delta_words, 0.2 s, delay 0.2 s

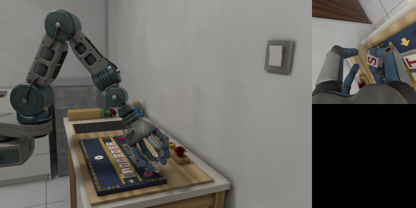R 22 391 838, 57 81 -16, -36 42 83, 51, tips 0 -34 158, 35 0 158, 0 35 158, -34 0 157. Camera 484, 1 22 97, 100 -3 0

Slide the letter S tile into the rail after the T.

R left 53 down 2 near 32 ccw 32 tipleft 2 close 15t500500500i497500499m500496498r500500500
